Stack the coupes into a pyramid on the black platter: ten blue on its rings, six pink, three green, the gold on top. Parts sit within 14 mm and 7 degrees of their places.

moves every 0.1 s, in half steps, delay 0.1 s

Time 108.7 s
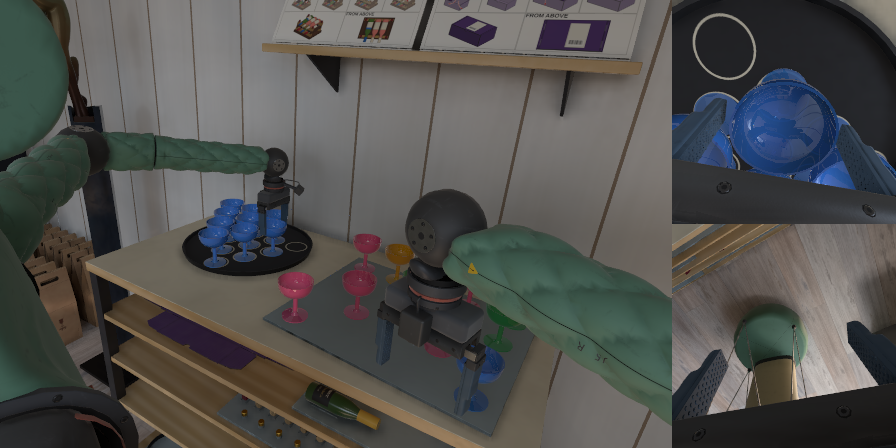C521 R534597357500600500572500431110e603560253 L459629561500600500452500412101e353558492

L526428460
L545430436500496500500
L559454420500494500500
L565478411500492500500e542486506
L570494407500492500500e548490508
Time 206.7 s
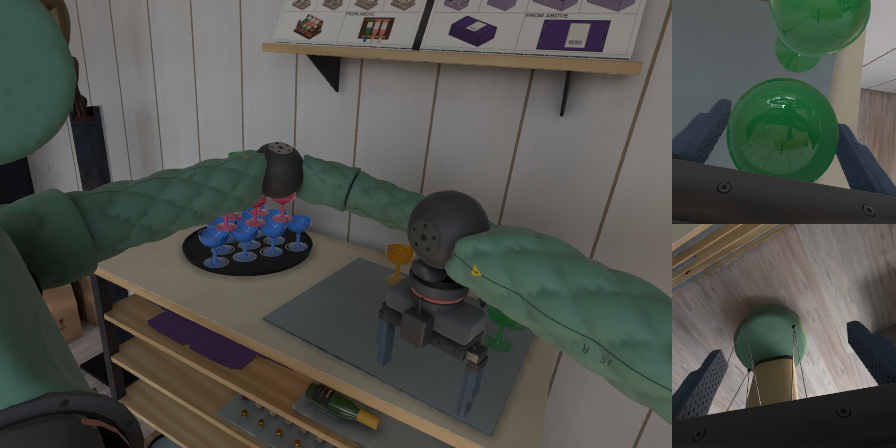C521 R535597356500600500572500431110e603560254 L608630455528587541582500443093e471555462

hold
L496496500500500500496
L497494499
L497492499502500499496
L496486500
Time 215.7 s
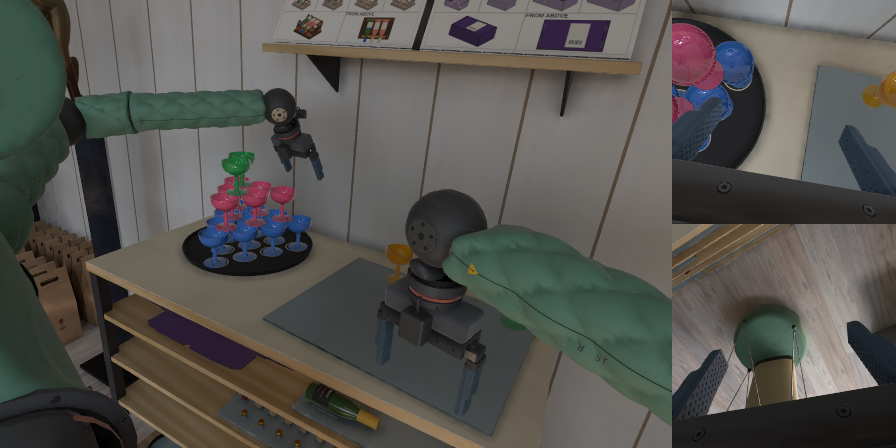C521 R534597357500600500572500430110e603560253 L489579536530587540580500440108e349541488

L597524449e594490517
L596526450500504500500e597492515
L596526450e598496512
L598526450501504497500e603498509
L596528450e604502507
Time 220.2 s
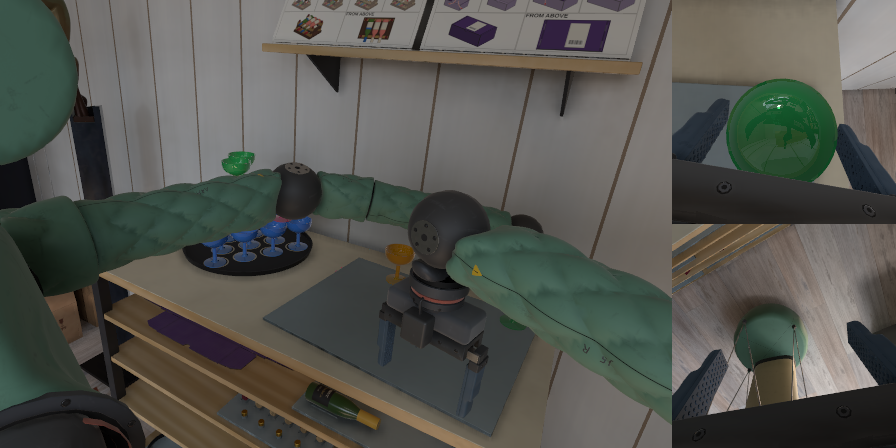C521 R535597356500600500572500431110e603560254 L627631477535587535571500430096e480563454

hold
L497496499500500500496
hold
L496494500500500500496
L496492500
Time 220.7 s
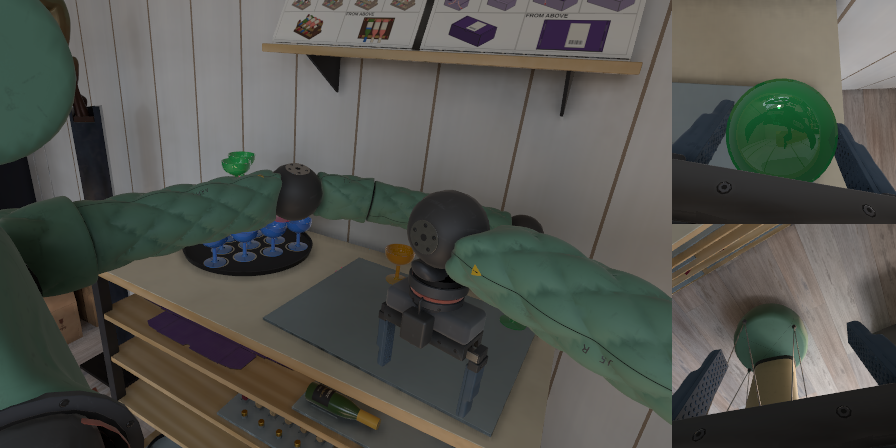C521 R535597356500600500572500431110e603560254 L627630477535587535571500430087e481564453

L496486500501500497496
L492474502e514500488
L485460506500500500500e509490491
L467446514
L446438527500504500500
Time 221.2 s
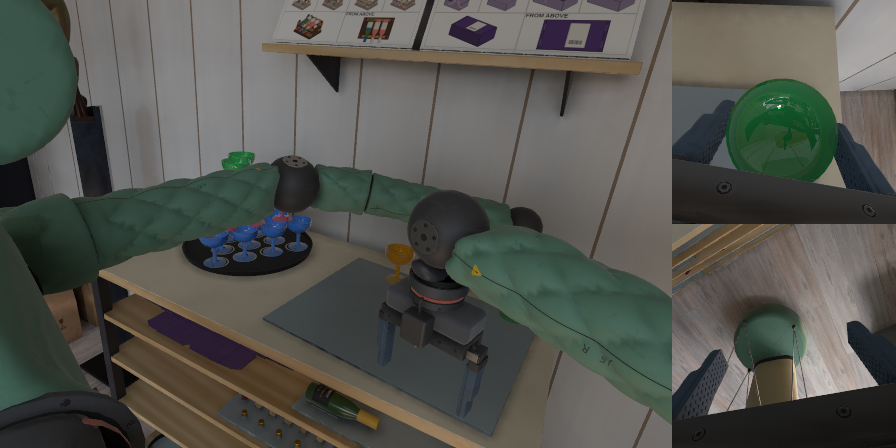C521 R535597356500600500572500431110e603560254 L624623478535586536571500430087e477558456

L426436543500506500500
L412444548498506501500e436480554
L406452554498506501500e427478554
L404460553500508500500e423486554
L400462555500508500500e415492554
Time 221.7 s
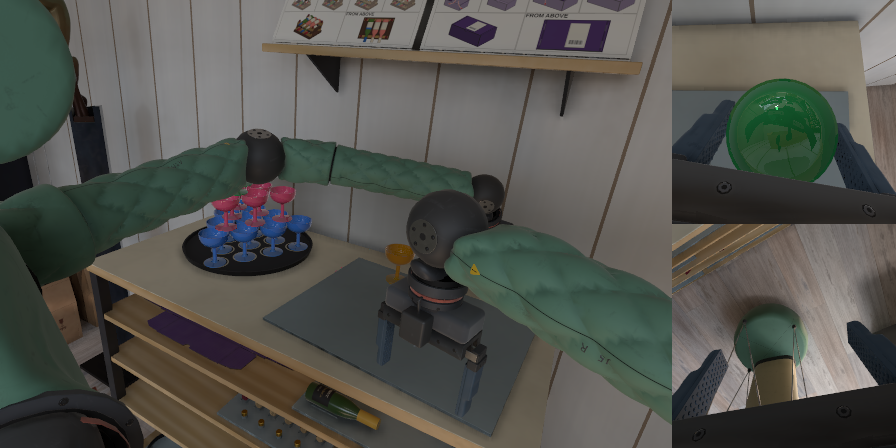C521 R535597356500600500572500430110e603560253 L602610491538586534567500425087e454549473

L398466556500508500500e415496549
L401468557498508501500e418498543
L398470556498510501500e415500540
L398470556500510500500e413500537
L400470555500510500500e417506532
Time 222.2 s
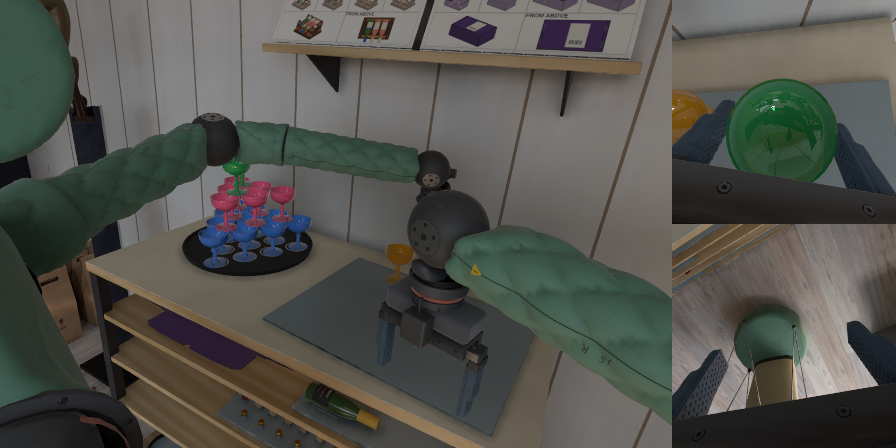C521 R535597356500600500572500431110e603560253 L574602507541586530560500420087e427545486

L401468557500510500500e417506528
L402470554500510500500e420508524
L404470553500510500500e419506519
L402470554498510501500e420510517
L402468554498510501500e423510513
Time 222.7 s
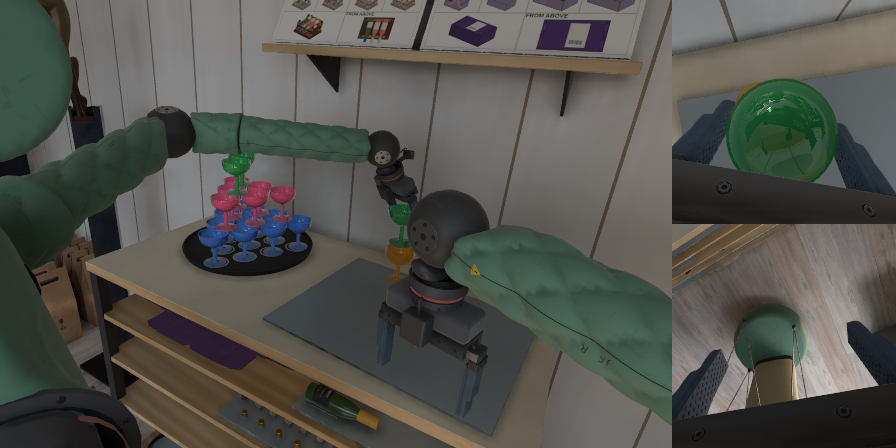C521 R535597356500600500572500431110e603560253 L550595520543586526552500415087e400544492

L402468554500510500500e423510510
L402470554500510500500e424514508
L400470555500510500500e425514505
L402470554500512500500e430512502
L402468554500512500500e434512500
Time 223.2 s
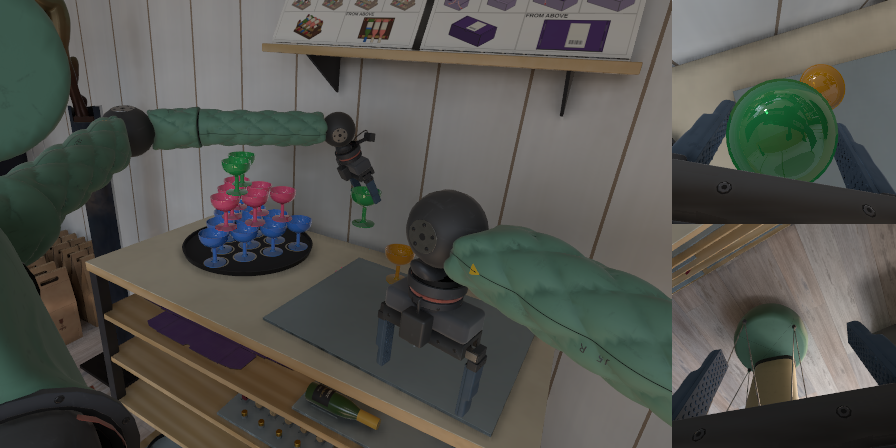C521 R534597356500600500572500431110e603560253 L525588534545586522544500410087e376546493

L402470554500510500500e437514498
L402470554500510500500e441512496
L404468553500510500500e447510495
L404466553500510500500e450508493
L401468552501508502500
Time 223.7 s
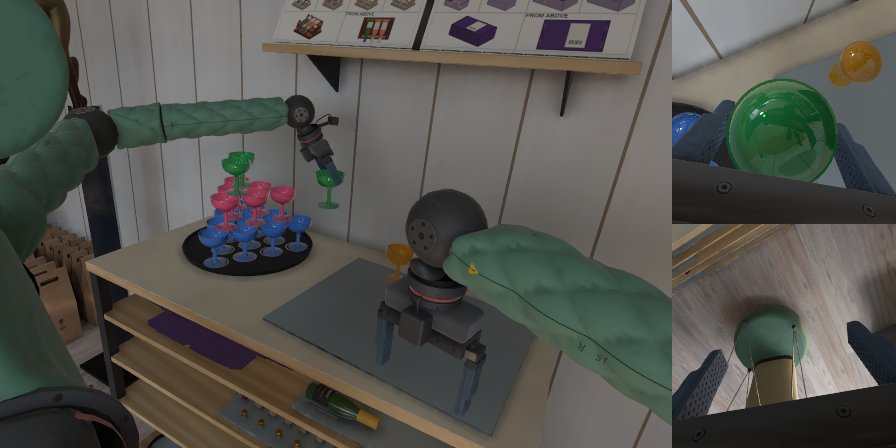C521 R534597357500600500572500431110e603560253 L496580550548586517534500406087e356548491

L404470550501508502500
L404470550500508500500
L402472554500508500500e464508493
L404474553500508500500e471504493
L404474553500508500500e473504492
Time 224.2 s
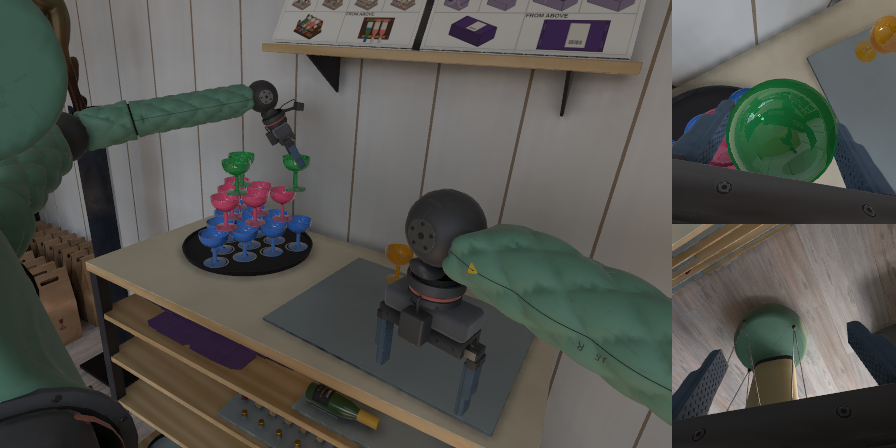C521 R534597357500600500572500431110e603560253 L473574563549586513528499404087e341550488

L408484548500506500500e476510493
L415492545501506502500e480506493
L436506533e489512497
L462514519500502500500e498514501
L483512507e506508503
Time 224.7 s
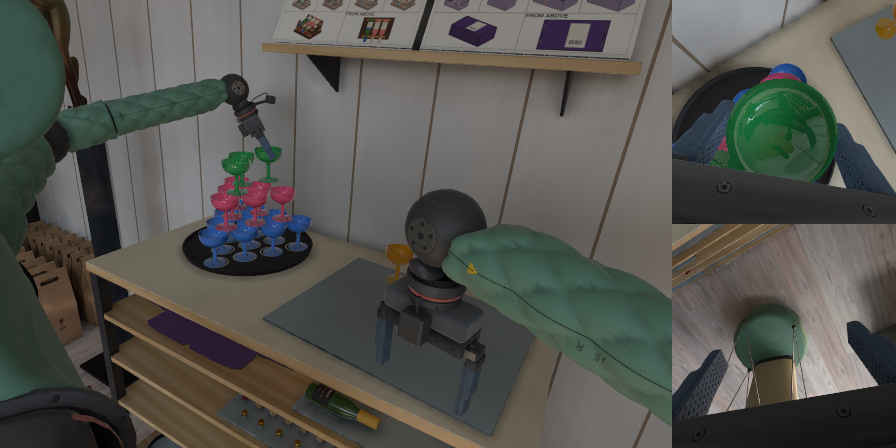C521 R534597357500600500572500430110e603560252 L454574574549586511523499403087e334553485

L496504500
hold
hold
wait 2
L502496495
hold
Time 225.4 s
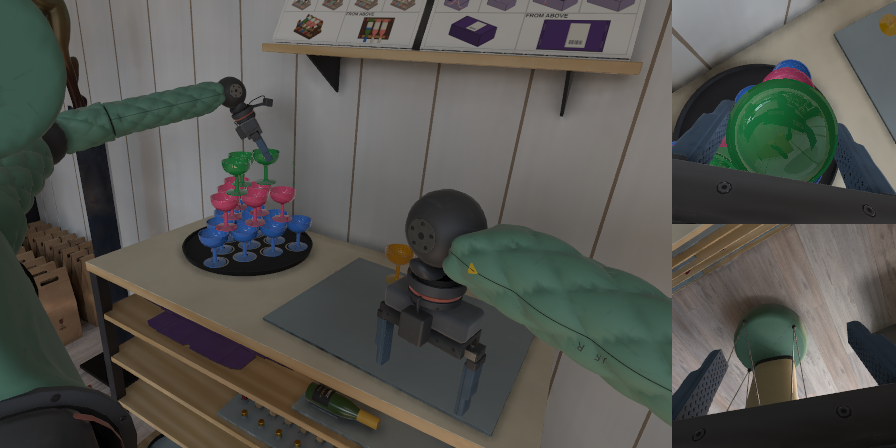C521 R534597357500600500572500431110e603560253 L453575574549586511523499403087e333553485

hold
hold
L500506496
L497516495
L497520495
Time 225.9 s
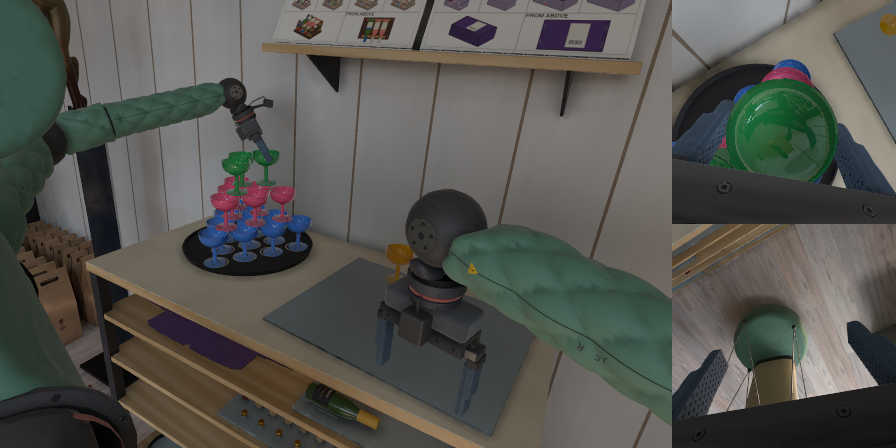C521 R534597357500600500572500431110e603560253 L453577574549587511523499403087e333554485

L498516496
L498512496
L498508496
hold
hold
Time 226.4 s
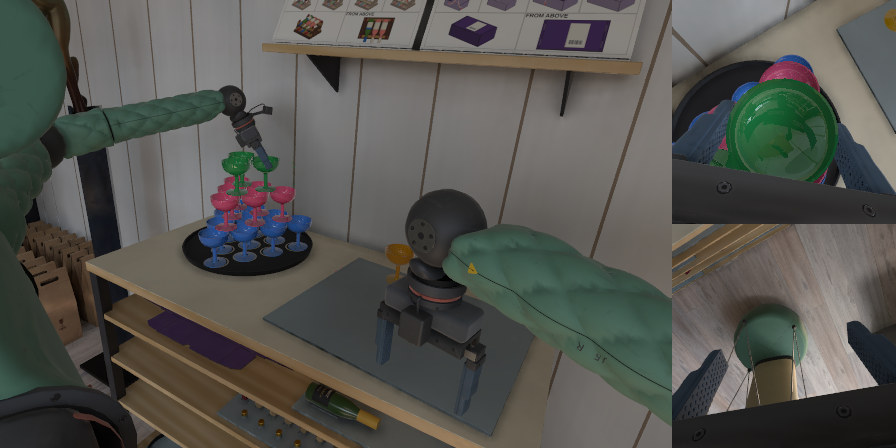C521 R534597357500600500572500431110e603560252 L453581574549586511523500403087e332556485

L501498497501500502521
hold
hold
L498494496
L498490496
L500472496
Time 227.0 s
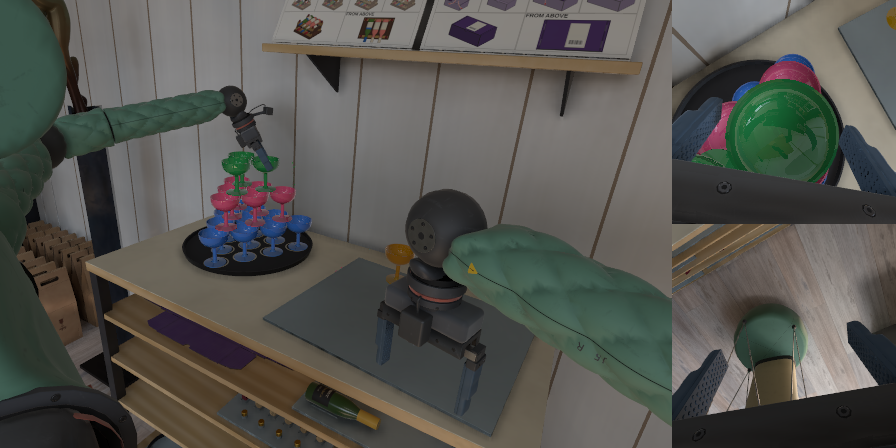C521 R534597357500600500572500431110e603560253 L453581574548587511523500403108e332555485

L503448494
L517422489502498499500e532470508
L532412480502496499500
L556440465500494500500
L578482455500492500500
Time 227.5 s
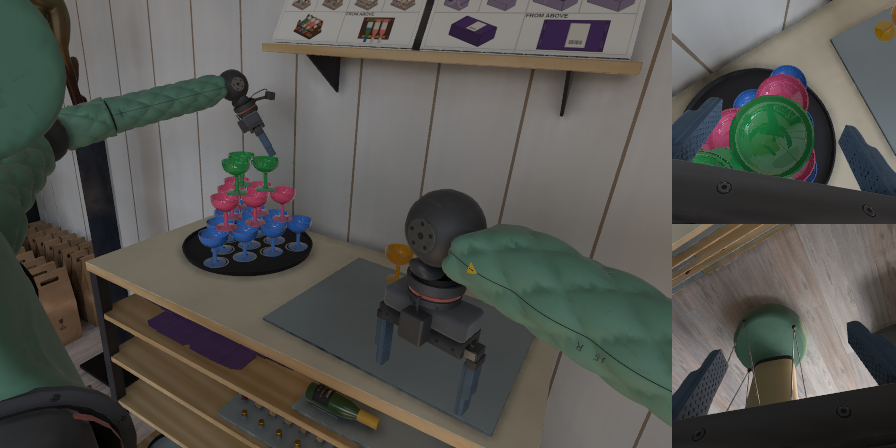C521 R534597356500600500572500430110e603560252 L458566571549586513525500403108e337549486

L589522451500488500500
L588542452500486500500e546496513
L588552449500486500500
L586550448500486500500
L587552447500484500500
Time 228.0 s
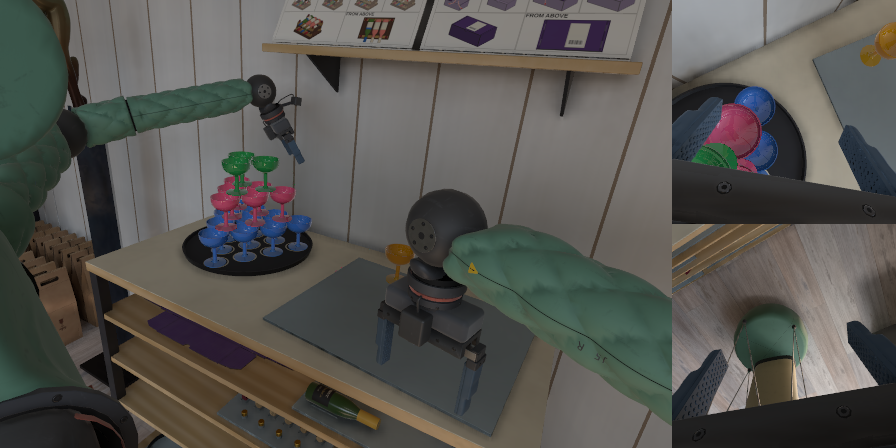C521 R534597357500600500572500431110e603560253 L480574560546587518536500407108e347549489

L588550449502484499500e566504516
L590552448502484499500e572500515
L590552448500484500500e578498514
L585550451500484500500e580502513
L587550450500484500500e586504512
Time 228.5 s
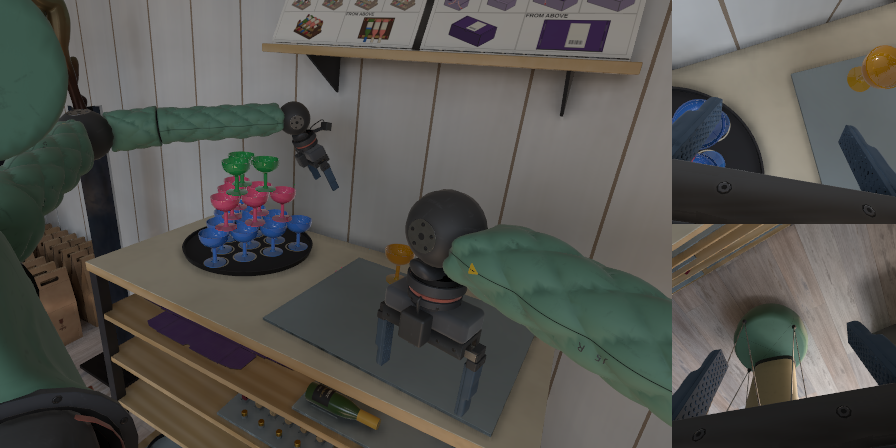C521 R534597357500600500572500430110e603560253 L507591546543587526551500414108e362549492

L587552450500484500500e593508511
L588552449500484500500e601510508
L585552451500484500500e599510505
L588550449502484499500e604512502
L587552450502486499500e605518499
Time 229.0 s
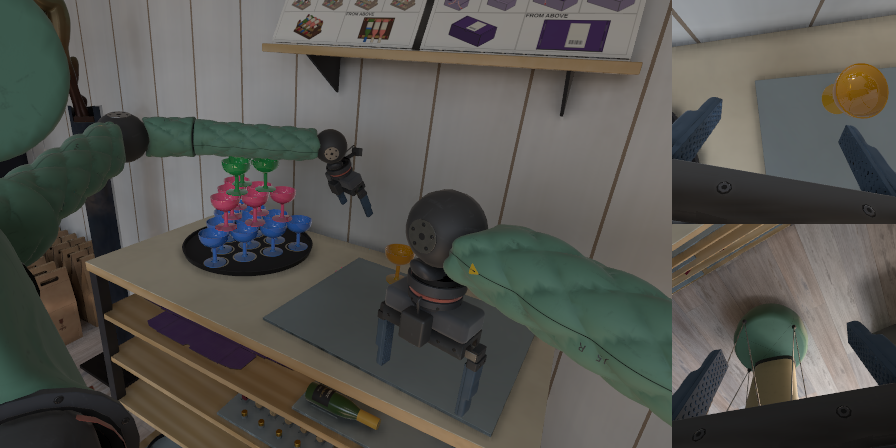C521 R535597356500600500572500431110e603560253 L528604535539587531562500422108e384550494

L584552449500486500500e605518495
L581548453500488500500e603522491
L574544457500490500500e599522489
L558536464500494500500e578520489
L538520477502496499500
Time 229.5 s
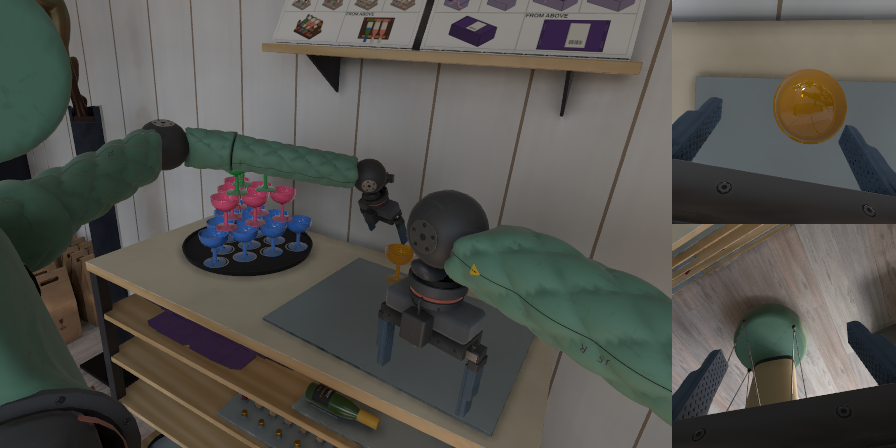C521 R535597356500600500572500431110e603560253 L551618522535587535570501429108e406553492

L517508489
hold
hold
hold
L497498499
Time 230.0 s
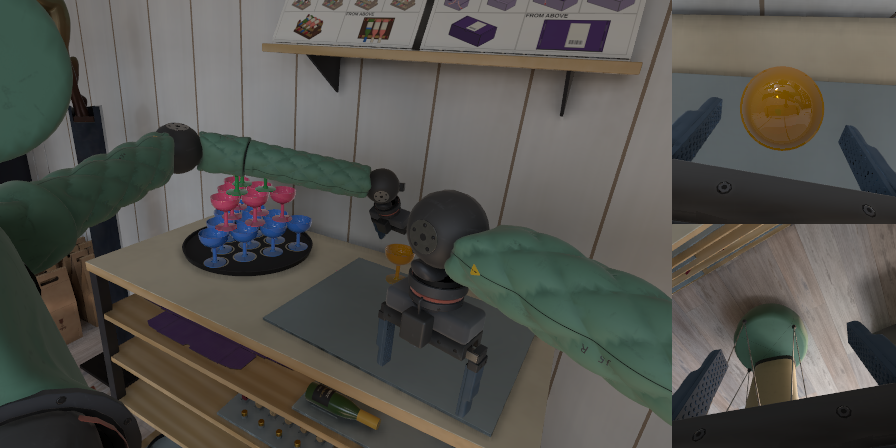C521 R535597356500600500572500430110e603560253 L554620521535587536571501430108e409553492

hold
L496498500
L494498501
hold
hold
hold
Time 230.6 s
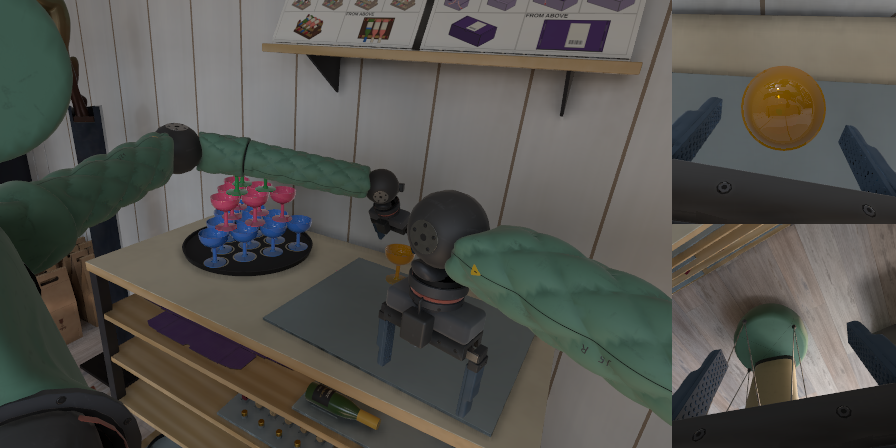C521 R535597356500600500572500430110e603560253 L553620521535587536571501430108e408554492

L503512505499500498496
L509526513
L514538517500500500496
L516538516
L511532512500500500496e537522493
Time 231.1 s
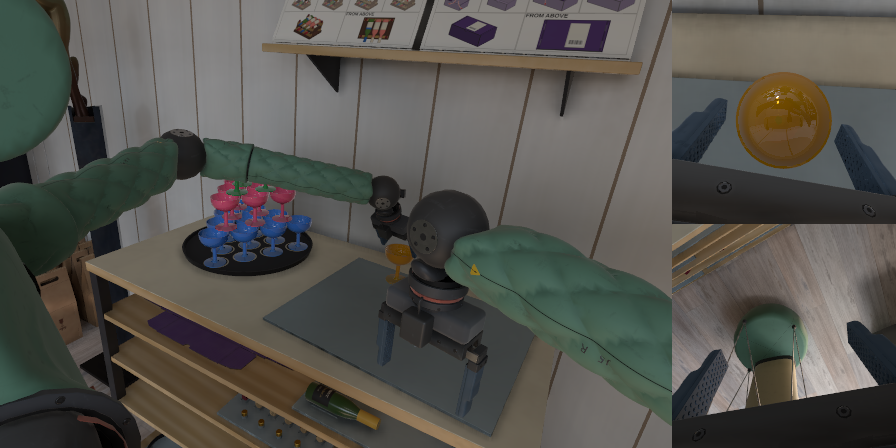C521 R535597356500600500572500431110e603560253 L556628524535587536571500430100e412558492

L505518509
L500504504500500500496
hold
L497494499500500500496
hold
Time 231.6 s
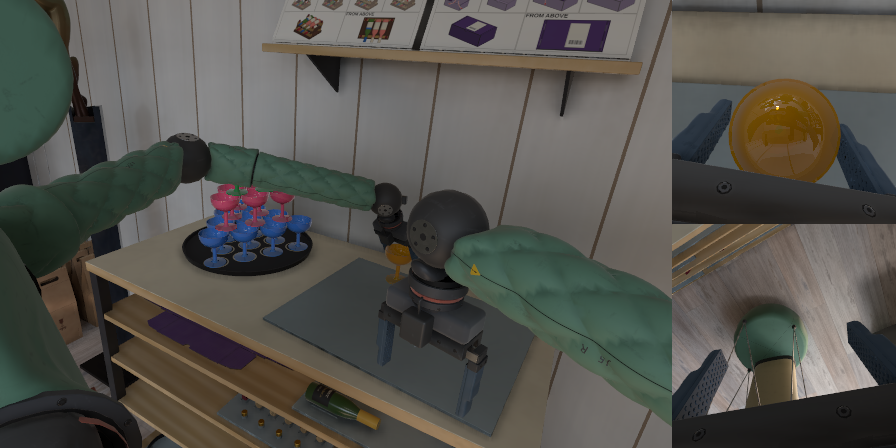C521 R535597356500600500572500431110e603560253 L557630526535587535571500430088e414559491

L499496498499500498496
hold
L497494499502500499496
L497488499
L496474497
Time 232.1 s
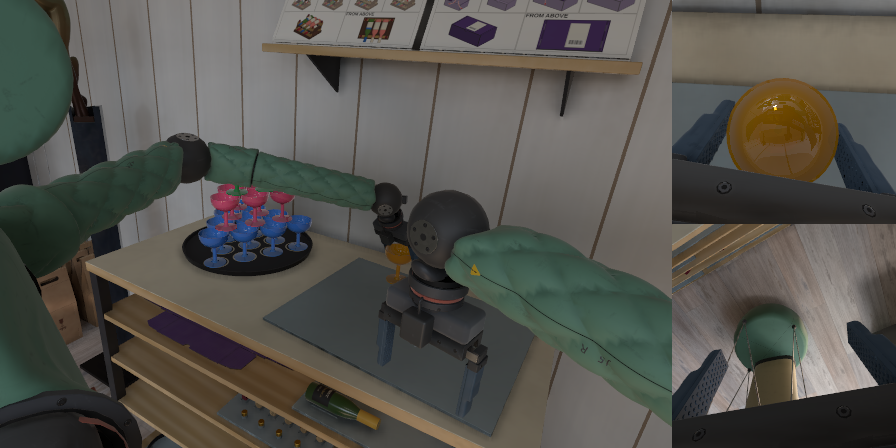C521 R535597356500600500572500431110e603560253 L558630526535586536571500430087e413559491

L494458497
L490434490
L482416480498498501500e496470497
L473404467e492458498
L466396459500498500500e478456498
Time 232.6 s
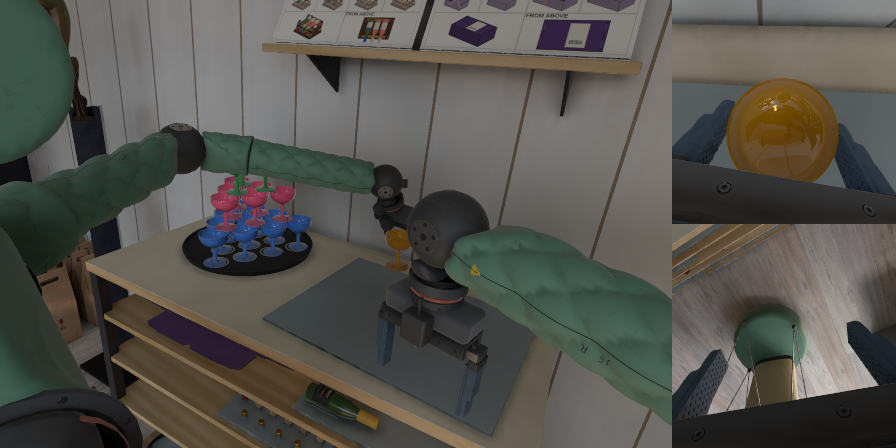C521 R535597356500600500572500431110e603560253 L555612522535587536572500430087e409550492

L457398460e472462499
L447400470e463462500
L433408491498498501500e453468501
L422418511498496501500e444476501
L412426526e437484503
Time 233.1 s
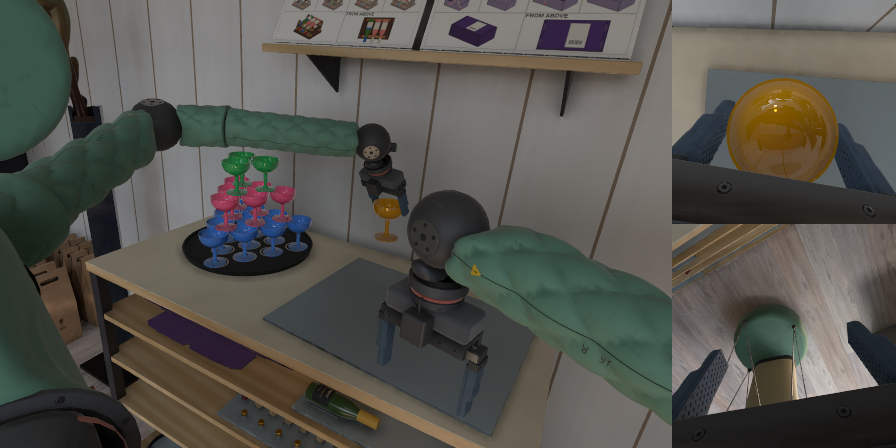C521 R535597356500600500572500431110e603560253 L540588516534587537573500432087e394539492

L408434537500496500500e430490502
L408442544500496500500e432494501
L406448549500496500500e436496499
L405452552500496500500e433504498
L405454555500494500500e436506496
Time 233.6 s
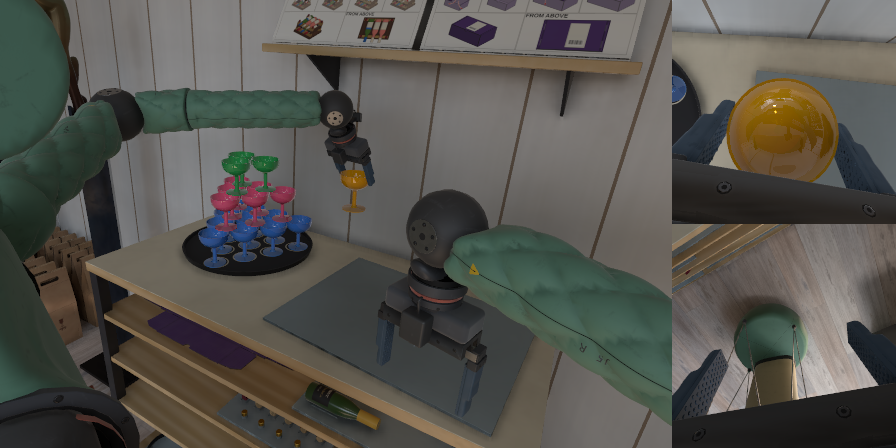C521 R535597356500600500572500431110e603560253 L516573528533587537575500434087e372537491

L406454557e440502494
L406456557500496500500
L406454557500494500500
L407456556500494500500
L407454556501494502500e453500489
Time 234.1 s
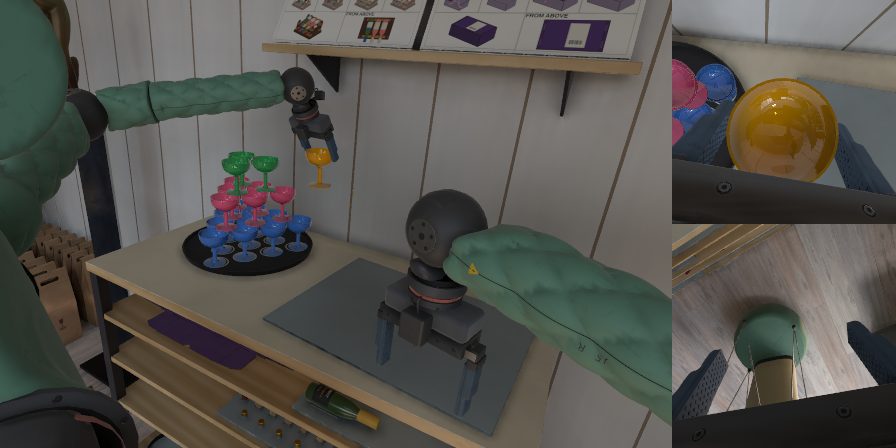C521 R534597356500600500572500431110e603560253 L491562543532587539578499437087e353538489

L408456553
L408454553500496500500
L408456553500494500500
L409456555e467502491
L409458555501496502500e472500490
